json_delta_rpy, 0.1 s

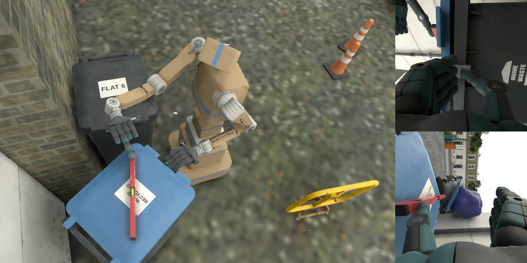R 611 305 1232, -13 99 6, 1 -6 100, 156, tips 0 -95 181, 43 93 184, 14 93 184, -14 93 184, -43 93 184. L 396 361 966, 94 30 17, 16 5 -99, 16, tips 0 22 180, 43 -20 183, 14 -20 183, -14 -20 183, -43 -20 183. Camera 608 943 2499, -25 -43 -87, -94 32 11

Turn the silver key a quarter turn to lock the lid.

{"right": {"position": {"x": -0.5, "y": -0.3, "z": -1.4}}, "left": {"position": {"x": 1.3, "y": 0.2, "z": 0.1}, "thumb": {"thumb_x": 0.0, "thumb_y": 3.2, "thumb_z": 1.6}, "index": {"index_x": 0.0, "index_y": -1.7, "index_z": 0.3}, "middle": {"middle_x": 0.0, "middle_y": -1.7, "middle_z": 0.3}, "ring": {"ring_x": 0.0, "ring_y": -1.7, "ring_z": 0.3}, "little": {"little_x": 0.0, "little_y": -1.7, "little_z": 0.3}}}
